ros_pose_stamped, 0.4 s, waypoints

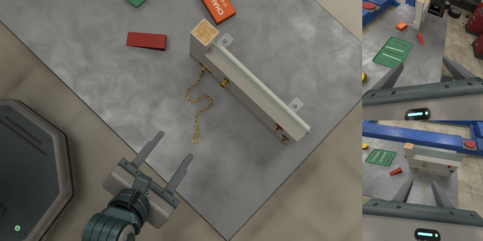R 436 -527 260, 71 4 -70, -3 -100 -9, 62. L 612 26 213, -4 -75 -65, -92 -22 31, 128. Base. Camera 397 -580 1300, 9 7 -99, 59 -81 0
right_pose: {position: {x: 0.4360, y: -0.5268, z: 0.2605}, orientation: {x: -0.922, y: 0.030, z: -0.384, w: 0.035}}
right_gripper: {position: 0.0616}
left_pose: {position: {x: 0.6117, y: 0.0263, z: 0.2134}, orientation: {x: 0.751, y: -0.514, z: 0.217, w: 0.354}}
left_gripper: {position: 0.1280}
base: {forward: 0.0000, left: 0.0000, turn_left: 0.000}

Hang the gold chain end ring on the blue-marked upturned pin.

right_pose: {position: {x: 0.4726, y: -0.5455, z: 0.0979}, orientation: {x: -0.957, y: -0.075, z: -0.278, w: 0.027}}
left_pose: {position: {x: 0.6116, y: 0.0266, z: 0.2134}, orientation: {x: 0.751, y: -0.514, z: 0.217, w: 0.354}}
base: {forward: 0.0000, left: 0.0002, turn_left: 0.000}
